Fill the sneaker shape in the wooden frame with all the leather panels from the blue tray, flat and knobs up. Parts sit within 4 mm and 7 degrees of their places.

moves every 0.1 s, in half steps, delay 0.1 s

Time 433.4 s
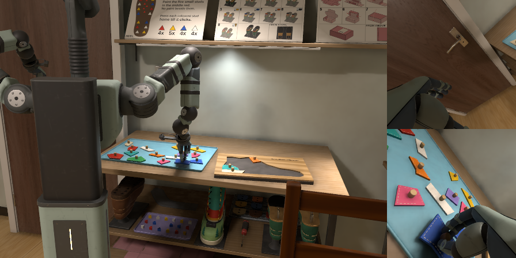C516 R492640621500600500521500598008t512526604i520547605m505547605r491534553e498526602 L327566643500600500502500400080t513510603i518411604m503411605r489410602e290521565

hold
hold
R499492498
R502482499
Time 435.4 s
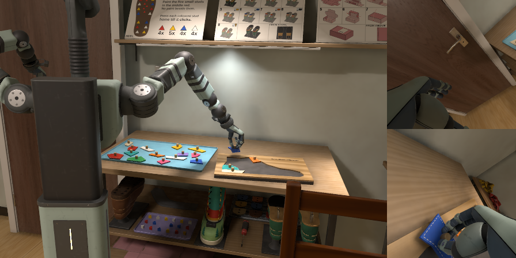C516 R555632644498600499599502517008t512526604i520547605m505547605r491534553e492531610 L327566643500600500502500400080t513510603i518411604m503411605r489410602e290521564

R475508424498548499500
R473518437498538499500
R478526456500526500500
R489528476500516500500
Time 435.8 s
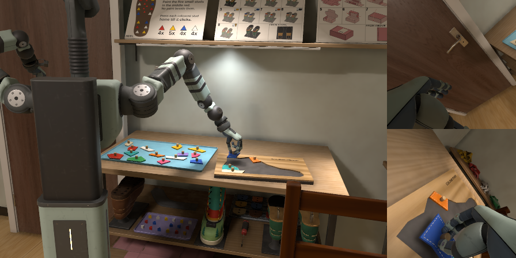C516 R551634626499600499597501475008t512526604i520547605m505547605r491534553e491530610 L327566643500600500502500400080t513510603i518411604m503411605r489410602e290521565

R495522489
R499514496
R499506498
hold
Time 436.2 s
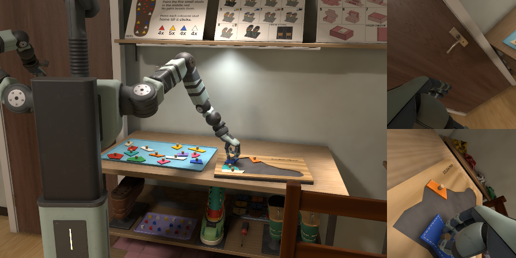C516 R549639623499600499595501468008t512526604i520547605m505547605r491534553e492533611 L327566643500600500502500400080t513510603i518411604m503411605r489410602e290521565

hold
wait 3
R498498499
hold
hold
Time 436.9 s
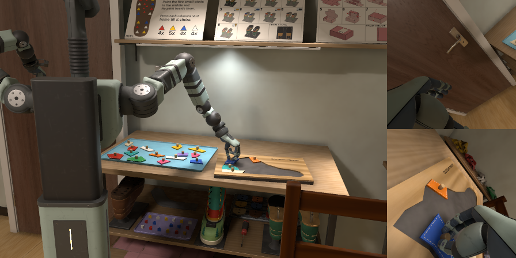C516 R549640623498600499595501468008t512526604i520547605m505547605r491534553e492533611 L327566643500600500502500400080t513510603i518411604m503411605r489410602e290521565

hold
R500500500
R501504502502498501500
R500508500
R501508498
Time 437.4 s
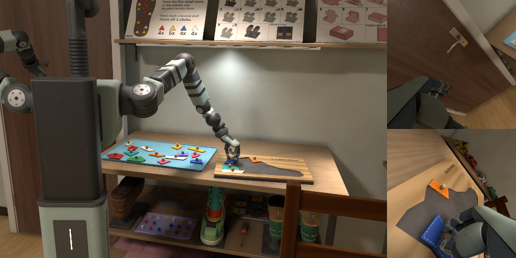C516 R549640624498600500595502469008t512526604i520547605m505547605r491534553e492533611 L327566643500600500502500400080t513510603i518411604m503411605r489410602e290521565

R499506496
R497504497
R494502495
R494502495
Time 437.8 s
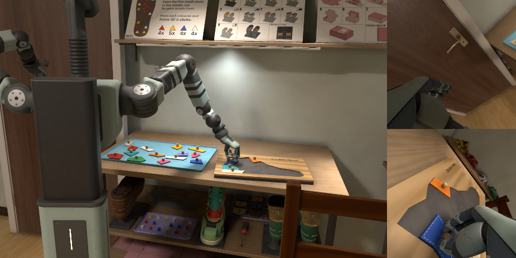C516 R548642623498600500595502469008t512526604i520547605m505547605r491534553e493534611 L327566643500600500502500400080t513510603i518411604m503411605r489410602e290521565

R497500497
hold
hold
R499500498t500501500i500499500
Rt500501500i500501500
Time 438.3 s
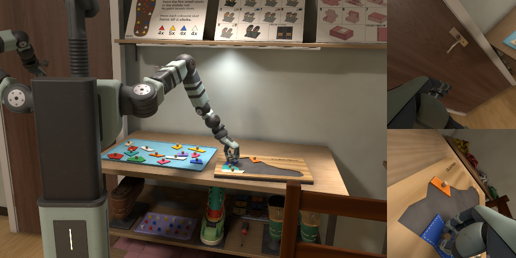C516 R548642623498600500595502469008t512526604i520547605m505547605r491534553e493534611 L327566643500600500502500400080t513510603i518411604m503411605r489410602e290521565

Rt500499500m500501500
Ri500501500
R499492498t500498500i500501500m500502500
R499484498t500498500i500502500m500502500
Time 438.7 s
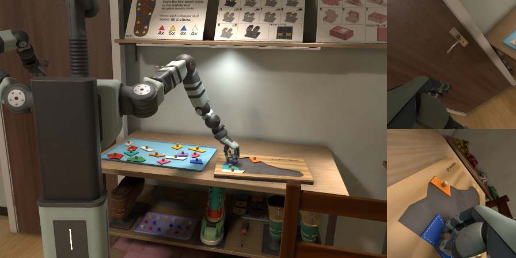C516 R548642623498600500595502469010t512526604i520548605m505548605r491534553e493534612 L327566643500600500502500400080t513510603i518411604m503411605r489410602e290521565

R496472499t500495500i500506500m500506500
R486464502500496500500i500508500m500508500r500500501
R464470507500488500500t500498500r500500502
R443480513500482500500
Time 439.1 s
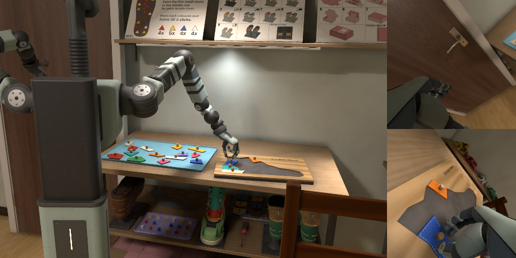C516 R546636624498600500596502471021t512521604i520554605m505554605r491534554e491530610 L327566643500600500502500400080t513510603i518411604m503411605r489410602e290521565

R420490520500476500500t500501500
R403496525502470499500
R390498529502466499500
R386498531500464500500
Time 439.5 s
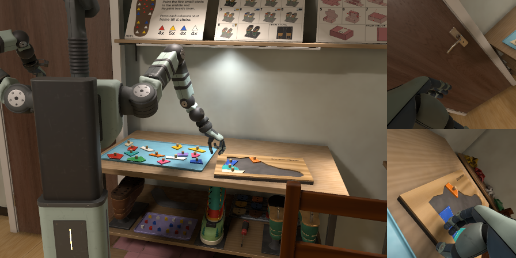C516 R527635629498600500600502491022t512522604i520557605m505557605r491534555e481524612 L327566643500600500502500400080t513510603i518411604m503411605r489410602e290521565

R386498531500464500500
R384500531502464499500
R384500531502464499500
R386500531500464500500
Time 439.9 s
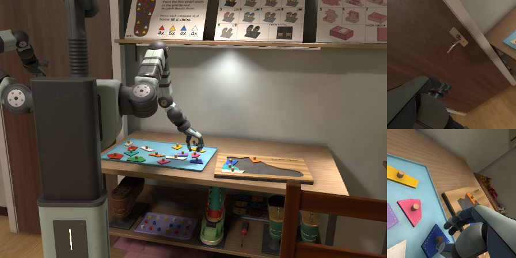C516 R501635637499600500598501518022t512522604i520557605m505557605r491534555e465521614 L327566643500600500502500400080t513510603i518411604m503411605r489410602e290521565

R386500531500464500500
R386500531500464500500
R386498531500464500500
R387498533501464502500e453502491
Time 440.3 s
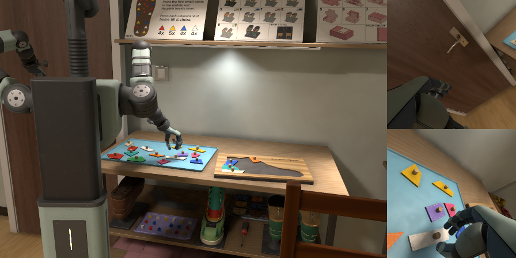C516 R479635643500600500591500541022t512522604i520557605m505557605r491534555e447521614 L327566643500600500502500400080t513510603i518411604m503411605r489410602e290521565

R387500533501462502500e479506498
R387500533500462500500e489512505
R388500532502464499500e492518509
R392500531502466501500e488522510
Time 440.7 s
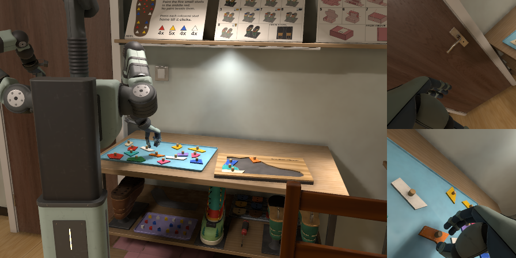C516 R450634651500600500574500568022t512522604i520557605m505557605r491534555e440522613 L327566643500600500502500400080t513510603i518411604m503411605r489410602e290521565

R403502525501470502500e486524510
R417504521500474500500e489526512
R438510517500480500500e494530514
R457514511501486502500e498530515
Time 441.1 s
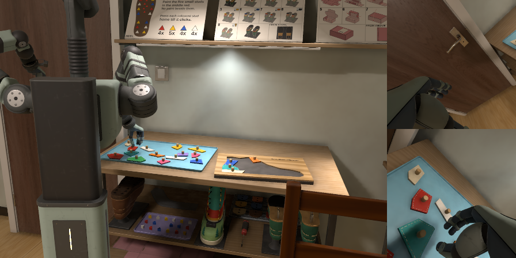C516 R430635657500600500558500582022t512522604i520557605m505557605r491534555e437527615 L327567643500600500502500400080t513510603i518411604m503411605r489410602e290521565

R476514505501492502500e499522511
R492508502
hold
R501500498
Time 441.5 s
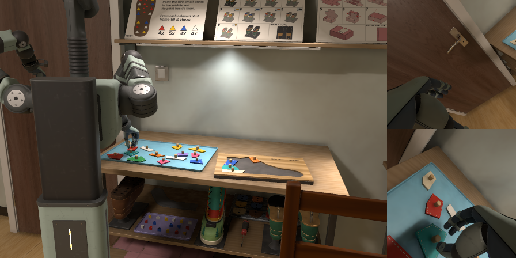C516 R425638659500600500554500584022t512522604i520557605m505557605r491534555e437531617 L327566643500600500502500400080t513510603i518411604m503411605r489410602e290521565

hold
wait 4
R504500499
hold
R503498497
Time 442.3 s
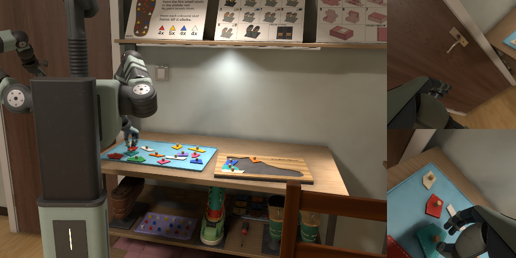C516 R425638659500600500554500584022t512522604i520557605m505557605r491534555e437532617 L327566643500600500502500400080t513510603i518411604m503411605r489410602e290521565

hold
hold
R501508498
R499516498
R499522498e506526513
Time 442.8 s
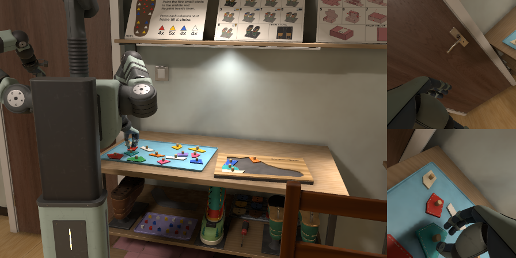C516 R425639658500600500554500584022t512522604i520557605m505557605r491534555e437532618 L327566643500600500502500400080t513510603i518411604m503411605r489410602e290521565

R501526498e513532517
R502522499e510528514
R502514499
R501506498
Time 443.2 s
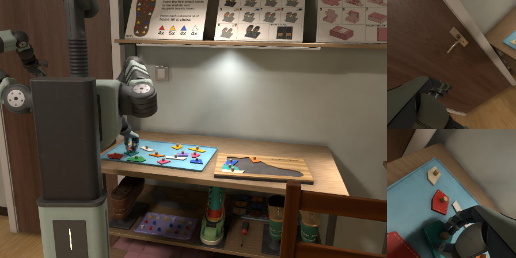C516 R425644659500600500554500584022t512522604i520557605m505557605r491534555e438538620 L327566643500600500502500400080t513510603i518411604m503411605r489410602e290521565

hold
hold
Rt500502500i500498500m500498500
Rt500505500i500495500m500495500
hold
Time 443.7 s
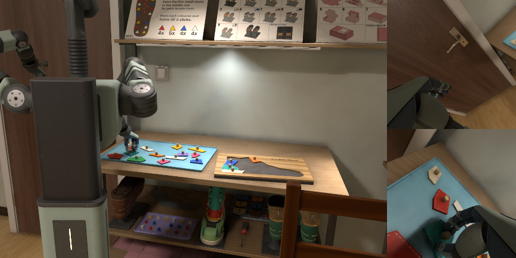C516 R425645658500600500554500584022t512522604i520557605m505557605r491534555e438539621 L327566643500600500502500400080t513510603i518411604m503411605r489410602e290521565

Rt500504500i500495500m500495500
Rt500504500i500495500m500495500
Rt500504500i500495500m500495500
Rt500504500i500494500m500495500
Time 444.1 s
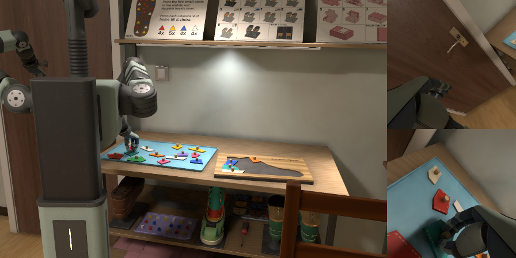C516 R425645659500600500554500584010t512527604i520550605m505550605r491534555e438539621 L327566643500600500502500400080t513510603i518411604m503411605r489410602e290521565

Rt500499500i500499500m500495500
Rt501502499i499498499m500499499
Rr500500499
hold
